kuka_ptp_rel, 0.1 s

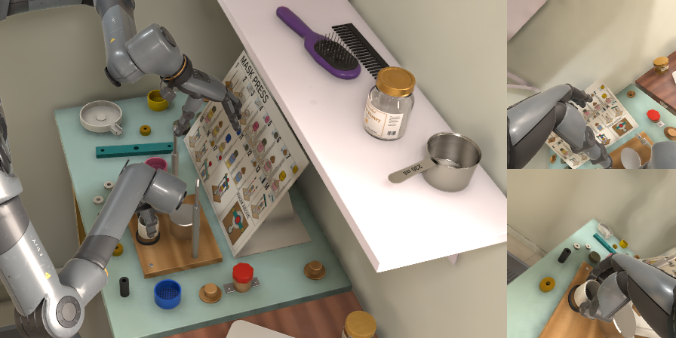R joints 11 36 -44 117 56 -67 -40, 392 -30 55, 0 1 -100, 0 100 1, 38, tips 17 18 123, 26 72 125, 6 73 125, -14 43 56. L joints 77 36 -69 119 48 -97 93, 512 -63 340, 0 0 -100, -100 0 0, 96, tips 17 13 122, 29 -106 123, 6 -107 125, -18 -107 121. Torso joints 712. Base. Camera 139 -1202 1350, 29 67 -68, 94 -32 8

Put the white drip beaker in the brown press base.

R: PTP_REL {A1 -0.35, A2 0.06, A3 -0.03, A4 0.00, A5 -0.22, A6 0.58, A7 -0.42}
R: GRIP(23.7)
